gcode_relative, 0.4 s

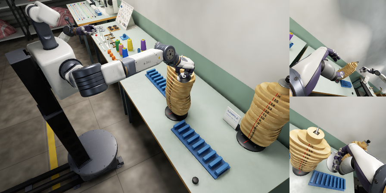R 487 -560 450, 15 2 -99, 94 -31 14, 15, tips 16 30 124, 24 60 125, 6 62 125, -10 43 56, -22 42 51. L 395 251 476, 0 -100 1, -100 0 -8, 44, tips 15 -17 125, 23 -76 126, 6 -77 125, -10 -40 66, -21 -39 59. Base. Camera -110 -998 998, 44 58 -69, 76 -65 -6

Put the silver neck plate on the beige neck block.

T1 G91 G1 X62.8 Y14.9 Z56.2 A-0.5 B6.2 C1.7 S0.4
T1 M100 (index) 0.0 0.9 1.0
T2 G91 G1 X0.0 Y0.0 Z0.0 A0.0 B0.0 C0.0 S44.6
